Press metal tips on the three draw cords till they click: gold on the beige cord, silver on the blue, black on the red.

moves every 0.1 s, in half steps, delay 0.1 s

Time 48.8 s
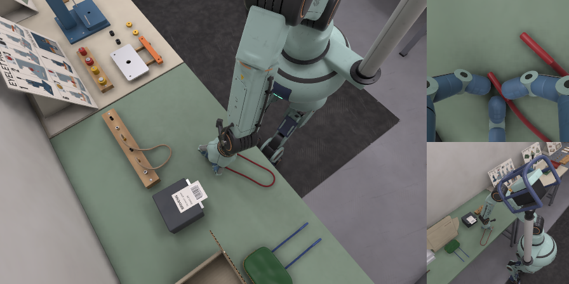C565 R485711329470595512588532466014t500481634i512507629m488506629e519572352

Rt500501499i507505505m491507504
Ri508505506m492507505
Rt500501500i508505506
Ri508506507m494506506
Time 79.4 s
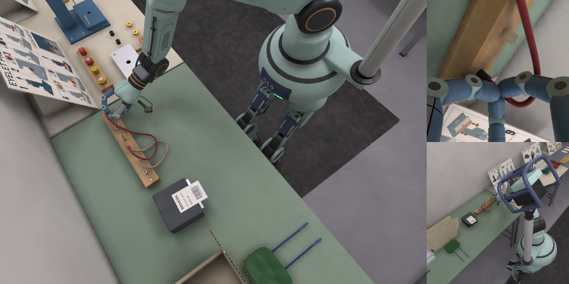C565 R394698363430550448461413469000t500493629i509504633m492503633e476588397

R502502502
R502502502
hold
hold
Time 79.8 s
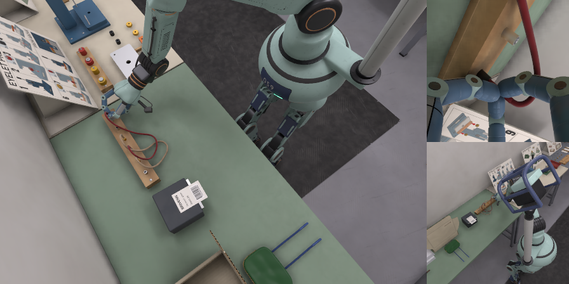C565 R395698363430550448461413469000t500493629i509504633m492503633e476588397

R502502500505500495500t500510493i480490482m521490482
R502502502508500488500t500508495i483491485m518491485
R502502502511500483500t500507496i484492487m517492487
R503502504514500481500t500506496i486493488m515493488
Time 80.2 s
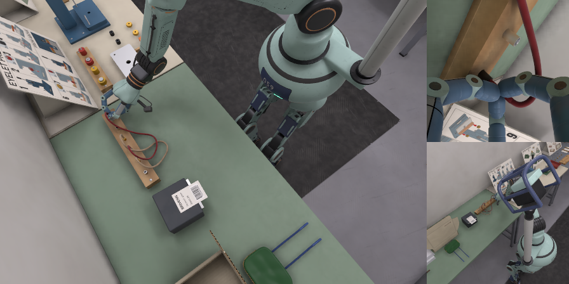C565 R395698364433556450456417466000t500494630i508504633m492503633e476587396

R502502502516500480500t500505497i487493489m514493489
R500502500513500483500i487493490
R502504502508500488500m514493490
R502504502m513493490
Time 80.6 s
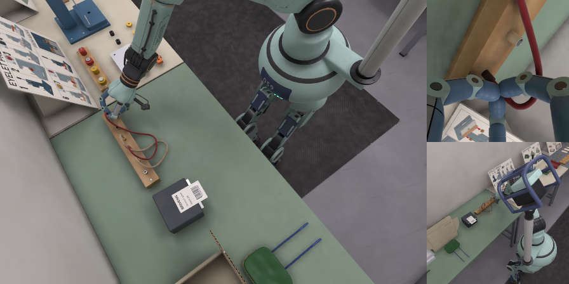C565 R395698364441568456446427458000t500494631i509504634m492504634e479583395

Rt500504497i488494490
Ri488494491m513493491
Rt500506496i486492489m515492489
R502510502498500502500t500510492i480489482m521489482
